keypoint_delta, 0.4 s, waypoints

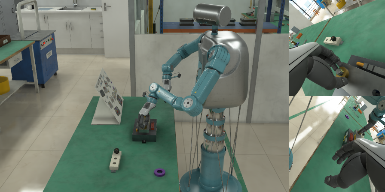R 150 879 2105, 0 100 -2, -19 -2 -98, 44, tips 15 17 125, 24 76 126, 7 77 126. L -12 886 1732, -2 100 -2, 55 2 84, 28, tips 15 -24 125, 24 -67 126, 6 -67 126. Base. Camera 983, 0 38 93, 100 1 0

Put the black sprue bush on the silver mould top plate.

R500500500501500504499500495t500500500i500500500m500500500 L509477492509499513492499488t500508500i500491500m500490500 B500500500
